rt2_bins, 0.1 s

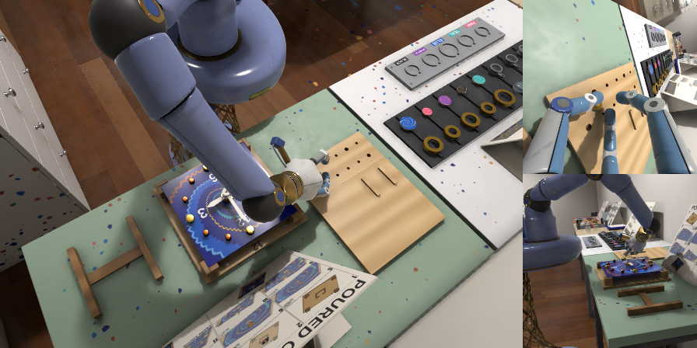R 462 50 47, -22 78 -58, 74 52 42, 22, tips 0 -19 146, 16 10 146, -17 10 147. Base. Camera 721 -294 715, -41 29 -86, 55 83 1

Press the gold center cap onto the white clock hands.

0 128 128 131 114 122 133 215 128 128 128 128 128 128 128 128 128 128 128 128
